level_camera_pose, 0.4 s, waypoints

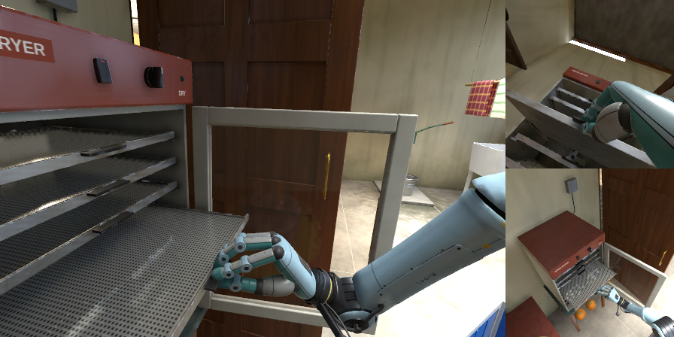R -39 286 368, -99 13 -10, -13 -99 -2, 0, tips 19 46 148, 26 63 150, 5 64 149, -15 63 145, -33 60 130. Camera 1323, 1 27 96, 100 -3 0
R490572342401513490487401498000t500500500i500500500m500500500r500500500l500500500

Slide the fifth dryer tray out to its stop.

R459572350401514490486401498000t504536482i496473487m500494497r500496498l500501500
